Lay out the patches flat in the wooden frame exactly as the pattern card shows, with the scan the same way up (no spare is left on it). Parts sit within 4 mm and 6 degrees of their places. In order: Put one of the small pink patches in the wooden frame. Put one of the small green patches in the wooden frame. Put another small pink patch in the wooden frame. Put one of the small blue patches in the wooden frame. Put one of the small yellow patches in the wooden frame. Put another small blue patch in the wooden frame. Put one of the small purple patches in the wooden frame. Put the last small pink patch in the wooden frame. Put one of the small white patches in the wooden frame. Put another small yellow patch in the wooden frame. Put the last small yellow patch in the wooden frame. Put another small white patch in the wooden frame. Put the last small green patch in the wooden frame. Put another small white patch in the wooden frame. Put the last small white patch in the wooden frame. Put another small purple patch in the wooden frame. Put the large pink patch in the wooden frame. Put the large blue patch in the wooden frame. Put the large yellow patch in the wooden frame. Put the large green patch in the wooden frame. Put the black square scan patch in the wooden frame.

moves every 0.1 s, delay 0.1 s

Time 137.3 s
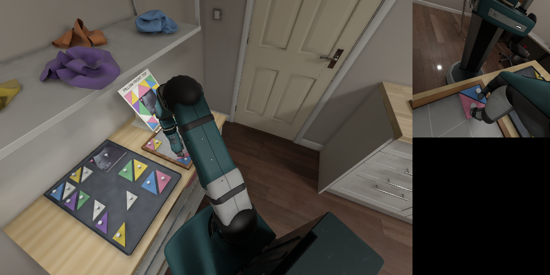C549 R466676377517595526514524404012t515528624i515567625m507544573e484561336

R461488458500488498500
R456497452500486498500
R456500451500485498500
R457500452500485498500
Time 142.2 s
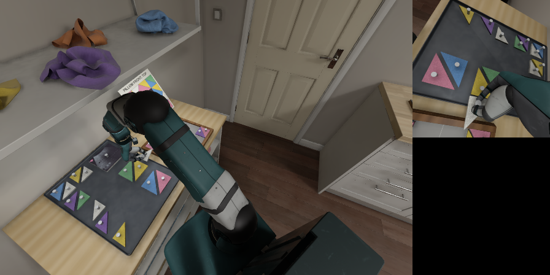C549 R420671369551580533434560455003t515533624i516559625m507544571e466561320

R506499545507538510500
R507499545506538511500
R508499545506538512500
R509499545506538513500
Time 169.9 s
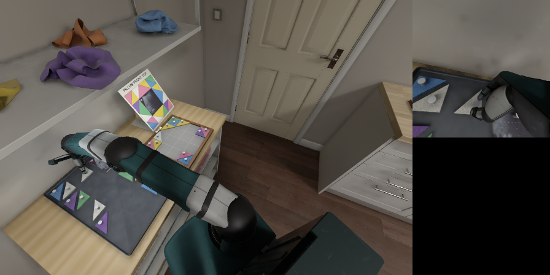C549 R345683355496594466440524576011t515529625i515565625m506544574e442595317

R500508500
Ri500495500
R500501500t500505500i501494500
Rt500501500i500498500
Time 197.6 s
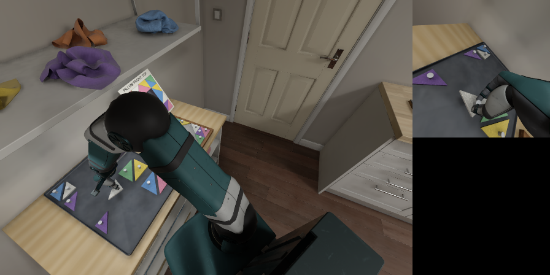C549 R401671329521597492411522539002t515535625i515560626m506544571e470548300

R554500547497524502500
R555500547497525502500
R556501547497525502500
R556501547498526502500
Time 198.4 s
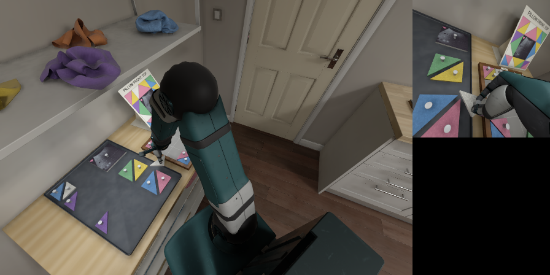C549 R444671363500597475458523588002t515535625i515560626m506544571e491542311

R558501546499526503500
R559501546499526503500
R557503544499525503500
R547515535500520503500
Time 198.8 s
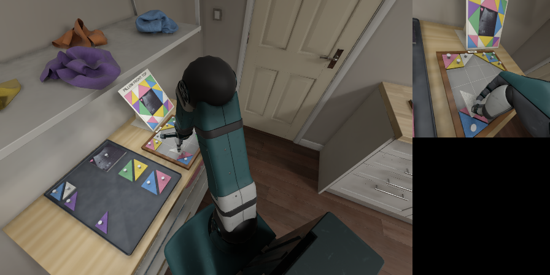C549 R466671381485596475492524597002t515535625i515560626m506544571e499543317

R534527526500514502500
R518529515
R507524507
R502514502
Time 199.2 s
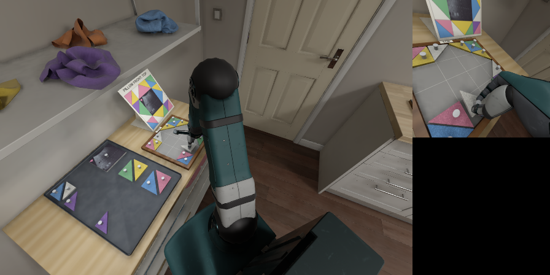C549 R476680389479595477508525597002t515535625i515560626m506544571e502548327

R501506501
R500502501
hold
R500501500
hold
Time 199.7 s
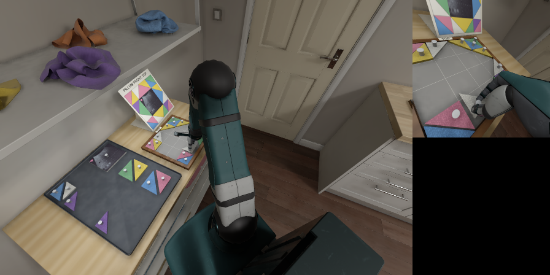C549 R477683390479595478508524597002t515534625i516560626m506544571e501550331

hold
R503501496500501500500
R506501492500503501500
R507501491500503501500
R506501492
R504501495500501500500
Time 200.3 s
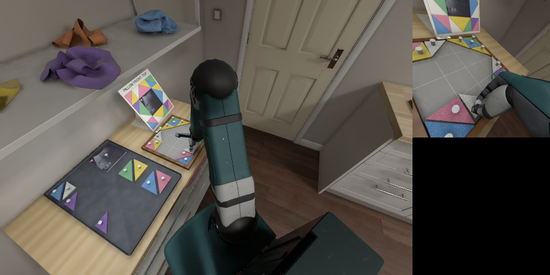C549 R478683387477595479510524597002t515534625i516560626m506544571e502549330

R502501497
R501501498
hold
hold
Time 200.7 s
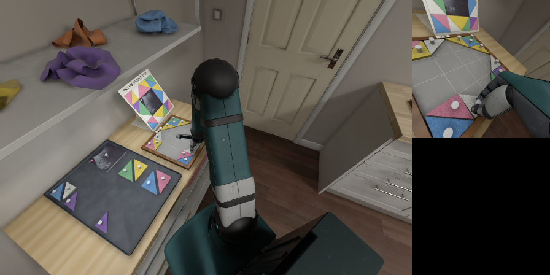C549 R479683386477595479511524596002t515534625i516560626m506544571e503549329

hold
Rt500502499i500498499
Rt500501500i500499500
Rt500498500i500502500
Rt500496500i499504500
Rt500494500i499506500m500500501
Rm500500502
Rt500498500
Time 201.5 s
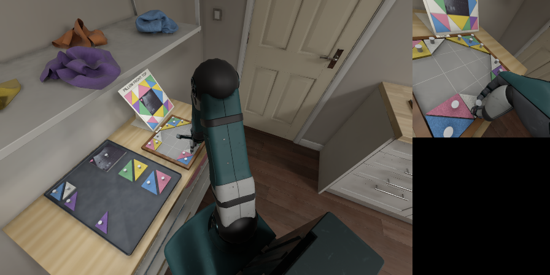C549 R479683386477595479511524596008t515530625i515563625m506544571e503549329

Ri500504500m500500502
R500494500t500500499i500505500
R500483500i500505500m500499501
R492473497500496499500i500501500
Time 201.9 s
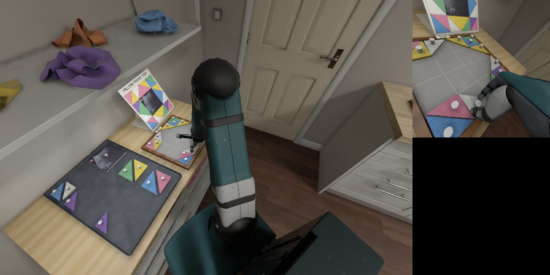C549 R480682386477595479511524596012t515529624i515567625m506544574e503548328

R477466492501489498500i500498500
R459471486501481497500i500497500
R443484480502474495500
R434495477502470495500
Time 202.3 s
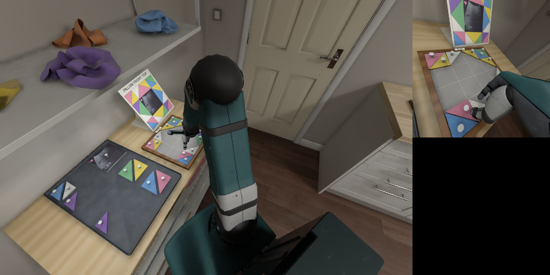C549 R468670382485596477493522597011t515529624i515566625m506543574e502542319

R430500475503469495500
R429500473504470496500
R429500472504470496500
R429501472504470496500
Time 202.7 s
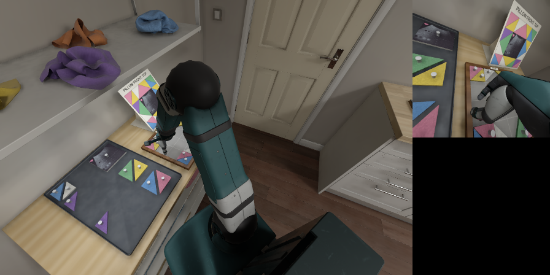C549 R442669373502598479454520586011t515529624i515566625m506543574e492544316

R429501471504471496500
R429501471504472497500
R430501471505473497500
R431501470505474497500
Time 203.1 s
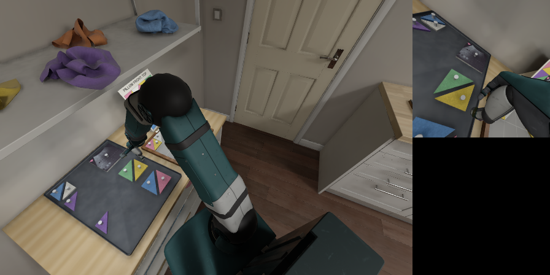C549 R414669363516598489424519562011t515529624i515566625m506543574e479548314

R431501470505474498500
R431501470506475498500
R432501471506476498500
R433501471506476498500
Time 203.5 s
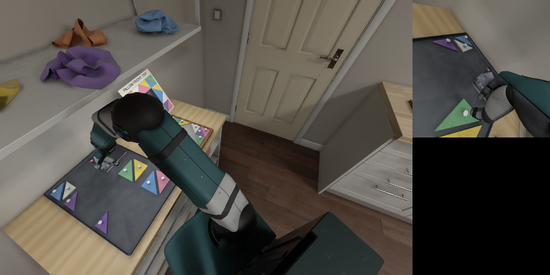C549 R387669353522597503407520532011t515529624i515566625m506543574e465556311

R433501471506477498500
R433502471506478499500
R433502471506479499500
R436504472506479499500
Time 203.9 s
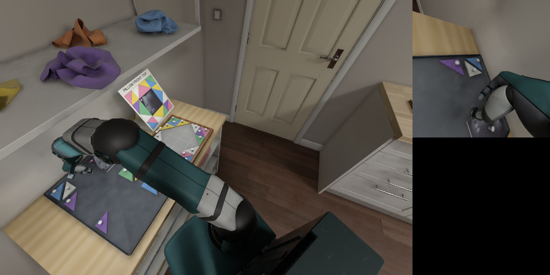C549 R359669342522596519402522502011t515529624i515566625m506543574e451570307

R440509474506481500500
R451517479505485500500
R468526486503490500500
R483527493502495501500
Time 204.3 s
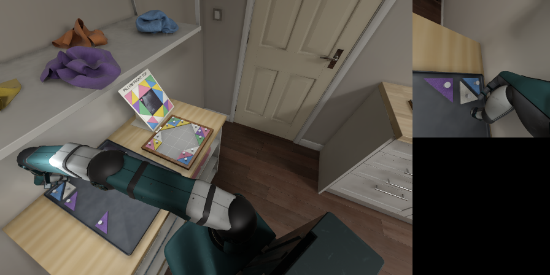C549 R337673334518593531405525480011t515529624i515566625m506543574e438593304

R493517498501498501500
R498507499
R500503499
hold
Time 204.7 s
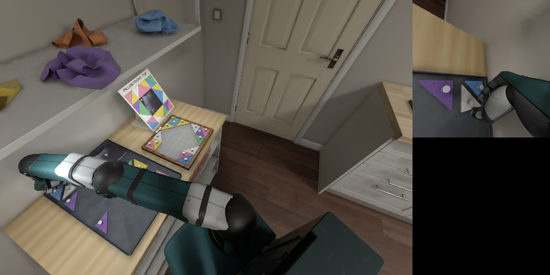C549 R334680333517593532406525477011t515529624i515566625m506543574e435605303

hold
R500500500
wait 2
R500505500
R500511500
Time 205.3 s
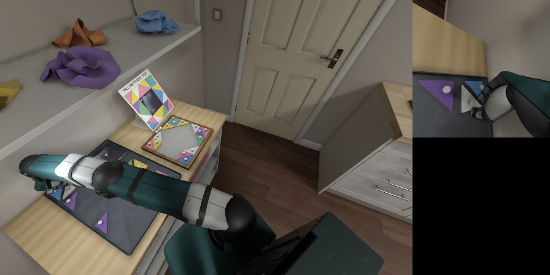C549 R334680332516593532406524477011t515529624i515566625m506543574e435604303

R500513500
R499511501t500503500i500495500
R500507500
R500504500t500503500i500495500
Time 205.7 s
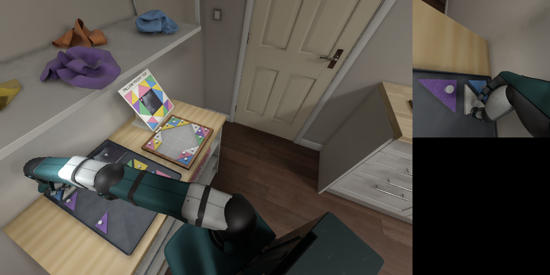C549 R334685333517593532406525477008t515530624i515564625m506543574e434608303

Rt500503500i500495500
Rt500503500i501495500
R500500500i501495500
Rt500501500i500497499
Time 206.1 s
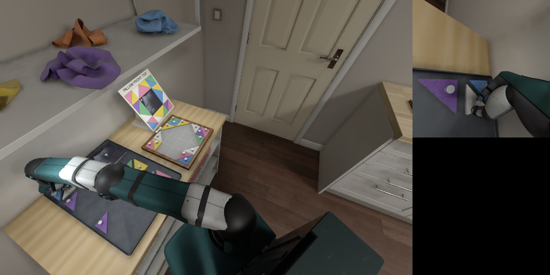C549 R334685333516593532406524477004t515532624i516559626m506543574e434609303

Ri500498499m500500499
Rt500502499m500500498
R500498501m500500497
R501488501t500504499i500497499
R504477502500501500500
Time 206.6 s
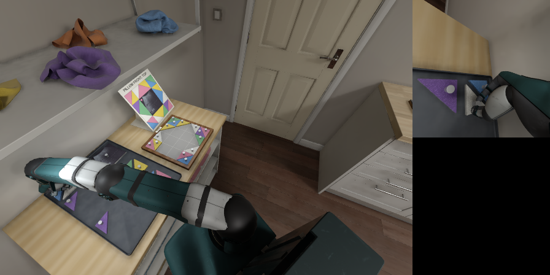C549 R334685333516593532406525477004t515532624i516558626m506543572e434609303

R516467507498505501500
R530465513497510501500
R546474520495514501500
R556488524494517500500
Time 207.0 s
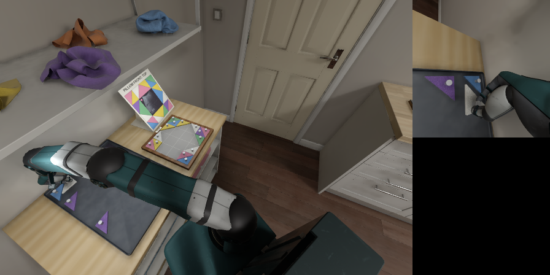C549 R342672336518594528404522486003t515532624i516558625m507543571e439591304

R560496527494520500500
R561499527494521501500
R562500528494521501500
R563500528494521500500
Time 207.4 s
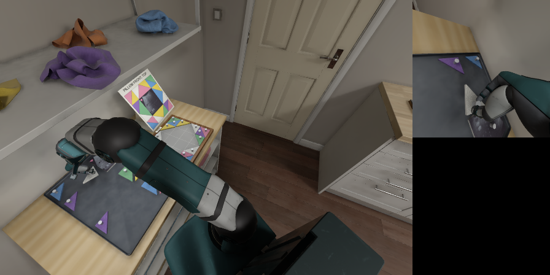C549 R367671346521597514403520511003t515532624i516558625m507543571e452569308

R562500529494522501500
R562501529494523501500
R563501529494523501500t501502500m500500499
R563500529494524502500
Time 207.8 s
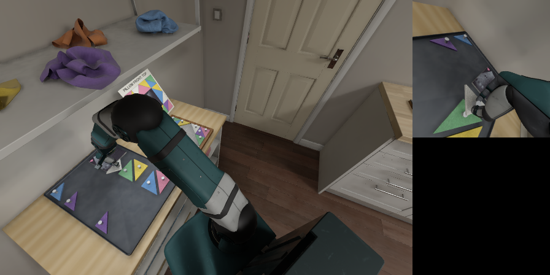C549 R393671356521598499411520540003t515532624i516558625m507543571e464557312

R563500529495525502500
R564500529495525502500
R564501529495526502500
R564500529495526503500
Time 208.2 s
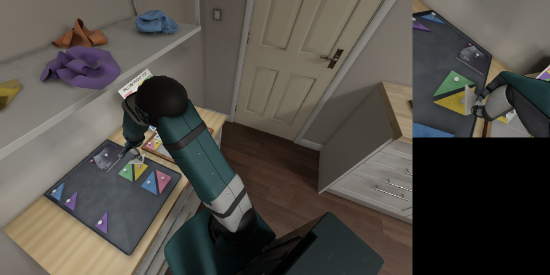C549 R418671366514598485429520568004t515532625i516558625m507543570e477550315

R565500530496527503500
R565501529496527503500
R563505528496527503500
R557511525496525503500
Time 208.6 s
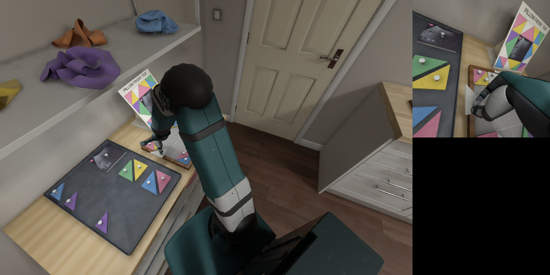C549 R443671376501597476459522588004t515532625i516558625m507543570e489546318

R539520518498516502500
R520526510499507500500
R506525505
R500518502500500500500
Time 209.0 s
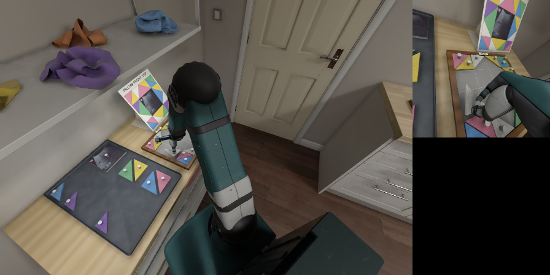C549 R456679381494596473477525594004t515532625i516558625m507543570e493548324

R499510500
R499505500
hold
R499501501
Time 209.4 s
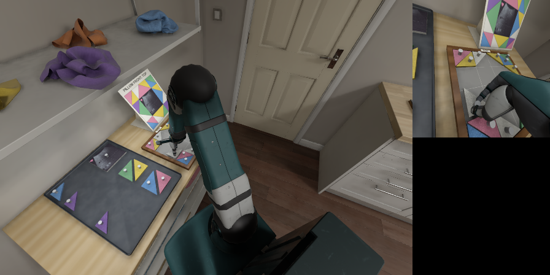C549 R455683381494596474477524594004t516532625i516558625m507543570e491551327

hold
R500501500
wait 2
R500500497500499500500
R501500495500498499500
R501500494500498499500
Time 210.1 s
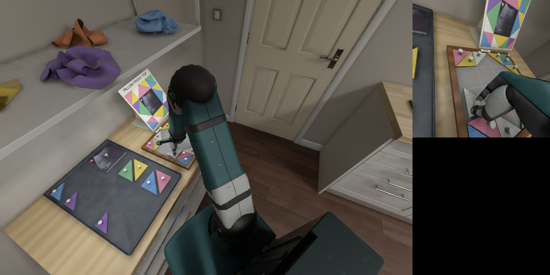C549 R455683381494596474476524594004t516532625i516558625m507543570e491551327

R501501494500498499500
R501501496
R501500498
hold
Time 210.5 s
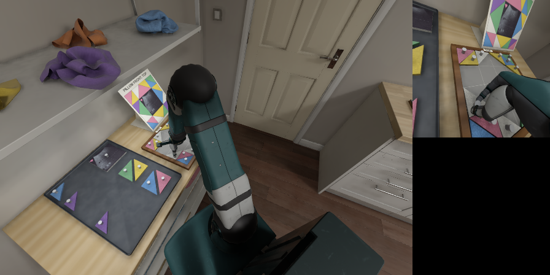C549 R456683379496596474474524593004t516532625i516558625m507543570e491550327

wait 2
Rt500502500i500499500
Rt500501500i500500501
Rt500498500i500502500
Rt500495500i500504500
hold
Rt500498500i499504500
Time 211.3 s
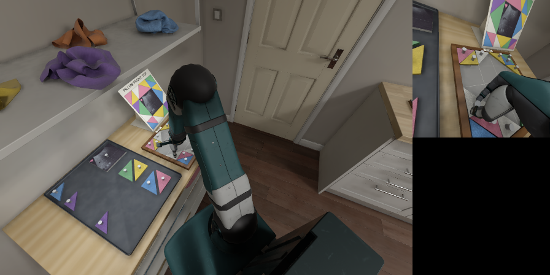C549 R456683379496596474474524593008t516529625i516560626m507543570e491550327

Rt500501500i499503500m500500502
hold
R500495500t500500499i500503500m500500502
R500486499t500499500i500503500
R494475496500499500500t500499500m500500501
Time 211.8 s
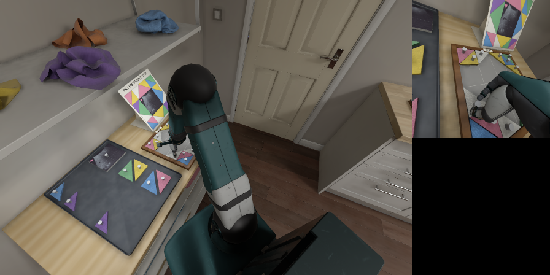C549 R456683379496596474474524593010t516529625i515564626m507543572e491550326

R484466492500497501500i500501500m500500501
R471469484500494501500m500500501
R456482476500491501500m500500501
R446495471499489501500
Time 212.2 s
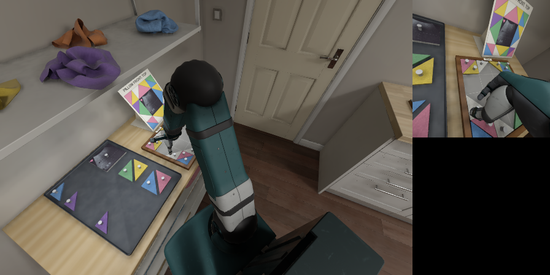C549 R450671375496596474470524592012t516528625i515565625m507543573e493544318

R441500468499489502500
R441500466499489502500
R441500466499489502500
R441501467499490502500
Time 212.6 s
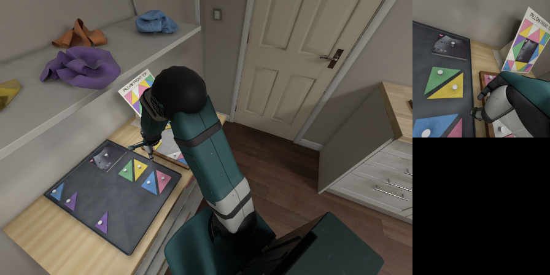C549 R427669363498596472455524586012t516528625i515565625m507543574e485545313

R441501467499491502500
R441500466499491502500
R441500466499492502500
R441500466499493502500
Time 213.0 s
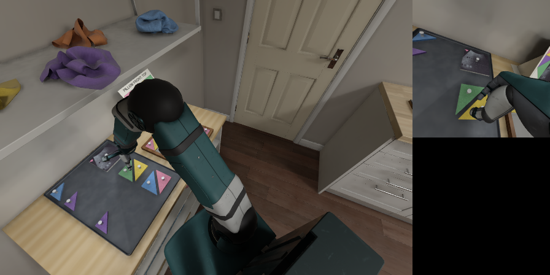C549 R404669351501596471443524578012t516528625i515565625m507543574e474550310

R442501466499493502500
R442501467499493502500
R442501467499494502500
R442500467499495502500
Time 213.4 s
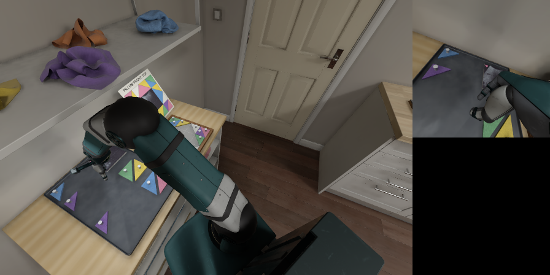C549 R380669338502595469434524571012t516528625i515565625m507543574e462557307

R443500467499495502500
R445504468499496502500
R448511470498497502500
R458518476499498502500
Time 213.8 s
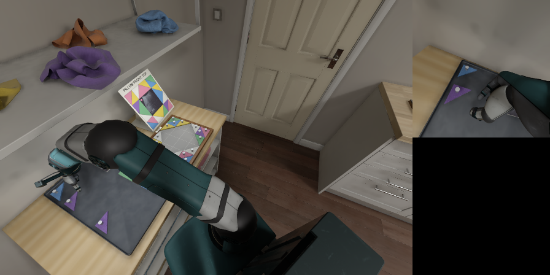C549 R356670325503595468429525565012t516528625i515565625m507543574e450568302

R474525485
R488523493
R496515498500500501500
R499506500
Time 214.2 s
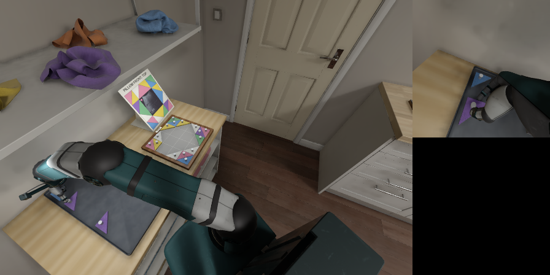C549 R344678318502594466427525563012t516528625i515565625m507543574e442581300

R500503500
hold
hold
hold
